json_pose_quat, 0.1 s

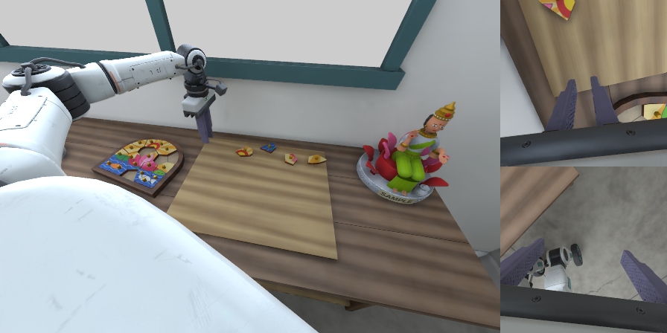R 321 -366 184, 0 0 -100, -42 -91 0, 128. L 484 489 73, 0 0 -100, -94 -33 0, 24. Base. Head 36 47. Camera 135 46 495, 55 40 -73, 58 -81 0
{"right": {"position": [0.321, -0.366, 0.184], "rotation": [0.001, -0.976, 0.217, 0.000], "gripper": 0.128}, "left": {"position": [0.484, 0.489, 0.073], "rotation": [0.000, 0.817, -0.577, -0.002], "gripper": 0.024}, "base": [0.000, 0.000, 0.000], "head": [0.621, 0.821]}

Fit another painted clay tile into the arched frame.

{"left": {"position": [0.510, 0.441, 0.069], "rotation": [0.002, 0.816, -0.577, 0.000]}, "head": [0.619, 0.821]}
